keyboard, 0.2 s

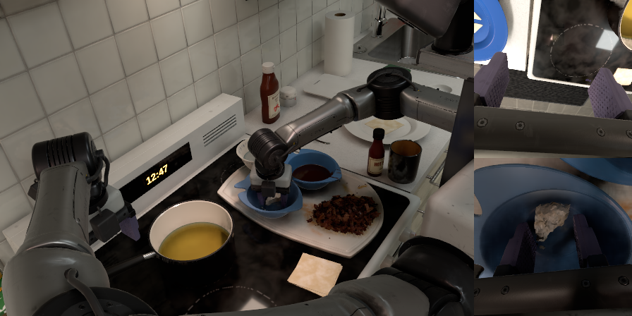R 24 726 827, 4 99 15, 97 0 -25, 46. L -259 490 462, 0 100 0, 62 0 79, 94. Base. Camera 1677, -6 58 81, 100 10 0

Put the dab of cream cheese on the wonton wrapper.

R> f2 w1
